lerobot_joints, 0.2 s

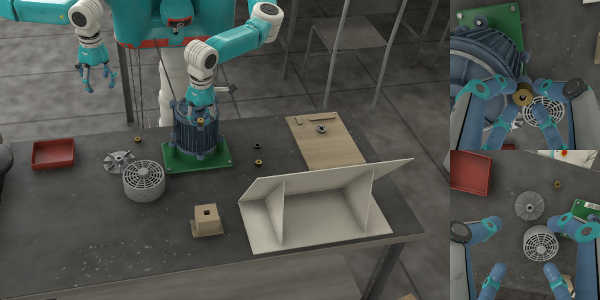R joints 80 68 -62 112 100 -96 2, 422 -262 301, -1 0 -100, 51 86 0, 66, tips 0 -40 123, 39 0 123, 0 40 123, -40 0 123. L joints 86 15 -63 55 -100 95 95, 540 18 223, 0 -1 -100, 78 63 -1, 27, tips 0 21 123, 21 0 123, 0 -19 123, -20 0 123. Torso joints 467. Base. Camera 1606 -150 1118, -71 16 -69, 19 98 4
{"right_j1.pos": 80.2, "right_j2.pos": 67.9, "right_j3.pos": -61.7, "right_j4.pos": 111.7, "right_j5.pos": 99.8, "right_j6.pos": -96.1, "right_j7.pos": 2.2, "right_grip.pos": 52, "right_thumb_x.pos": 0.0, "right_thumb_y.pos": -39.6, "right_thumb_z.pos": 123.0, "right_index_x.pos": 39.5, "right_index_y.pos": 0.0, "right_index_z.pos": 123.3, "right_middle_x.pos": 0.0, "right_middle_y.pos": 39.8, "right_middle_z.pos": 123.3, "right_ring_x.pos": -39.7, "right_ring_y.pos": 0.0, "right_ring_z.pos": 123.2, "left_j1.pos": 86.2, "left_j2.pos": 14.6, "left_j3.pos": -63.2, "left_j4.pos": 55.2, "left_j5.pos": -99.6, "left_j6.pos": 94.6, "left_j7.pos": 94.7, "left_grip.pos": 21, "left_thumb_x.pos": 0.0, "left_thumb_y.pos": 21.1, "left_thumb_z.pos": 122.6, "left_index_x.pos": 21.0, "left_index_y.pos": 0.0, "left_index_z.pos": 122.8, "left_middle_x.pos": 0.0, "left_middle_y.pos": -19.4, "left_middle_z.pos": 122.7, "left_ring_x.pos": -19.7, "left_ring_y.pos": 0.0, "left_ring_z.pos": 123.0, "t1.pos": 466.9, "forward.pos": 0.0, "left.pos": 0.0, "turn_left.pos": 0.0}

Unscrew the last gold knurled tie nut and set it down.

{"right_j1.pos": 80.2, "right_j2.pos": 67.9, "right_j3.pos": -61.6, "right_j4.pos": 111.7, "right_j5.pos": 99.8, "right_j6.pos": -96.1, "right_j7.pos": 2.2, "right_grip.pos": 52, "right_thumb_x.pos": 0.0, "right_thumb_y.pos": -39.7, "right_thumb_z.pos": 123.0, "right_index_x.pos": 39.6, "right_index_y.pos": 0.0, "right_index_z.pos": 123.3, "right_middle_x.pos": 0.0, "right_middle_y.pos": 39.9, "right_middle_z.pos": 123.2, "right_ring_x.pos": -39.8, "right_ring_y.pos": 0.0, "right_ring_z.pos": 123.1, "left_j1.pos": 86.9, "left_j2.pos": 14.9, "left_j3.pos": -64.9, "left_j4.pos": 55.6, "left_j5.pos": -98.5, "left_j6.pos": 93.8, "left_j7.pos": 67.2, "left_grip.pos": 24, "left_thumb_x.pos": 0.0, "left_thumb_y.pos": 21.6, "left_thumb_z.pos": 122.6, "left_index_x.pos": 21.8, "left_index_y.pos": 0.0, "left_index_z.pos": 122.8, "left_middle_x.pos": 0.0, "left_middle_y.pos": -21.4, "left_middle_z.pos": 122.7, "left_ring_x.pos": -22.0, "left_ring_y.pos": 0.0, "left_ring_z.pos": 123.0, "t1.pos": 466.9, "forward.pos": 0.0, "left.pos": 0.0, "turn_left.pos": 0.0}
